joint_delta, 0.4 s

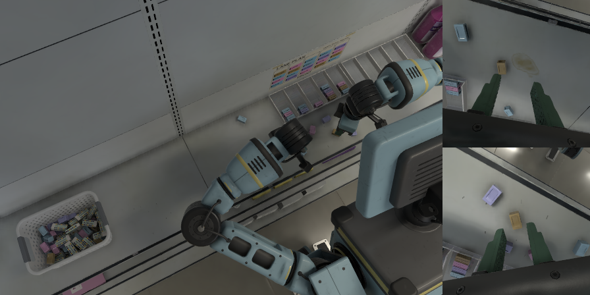R joints 133 26 -93 111 -72 89 43, 412 -70 1056, 0 0 -100, -65 76 0, 31. L joints 126 44 -78 121 -82 101 -101, 427 174 1096, 18 0 -98, -2 100 -1, 44. Torso joints 430. Base. Camera 177 485 2136, 30 -16 -94, -44 -90 1

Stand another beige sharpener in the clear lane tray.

R491501495505490493501500 B500500500
